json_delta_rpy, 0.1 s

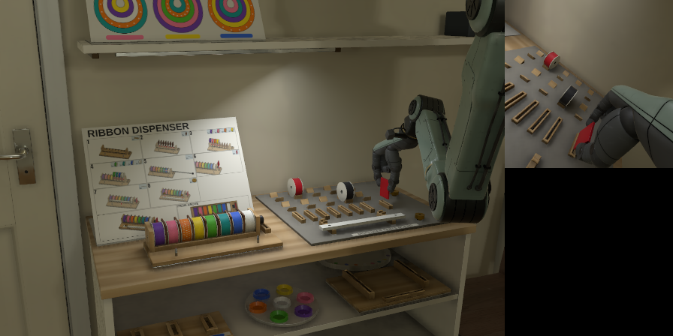R 540 -349 81, 0 0 -100, 95 -32 0, 19, tips 20 29 148, 20 82 150, 8 51 82, -13 48 73. Base. Camera -320 851 542, 74 -61 -28, -64 -77 0

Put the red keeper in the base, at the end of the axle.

{"arm": {"position": {"x": 3.9, "y": 19.0, "z": 7.6}, "rotation": {"roll": -0.2, "pitch": -0.4, "yaw": 0.0}, "grip": 0.04}}
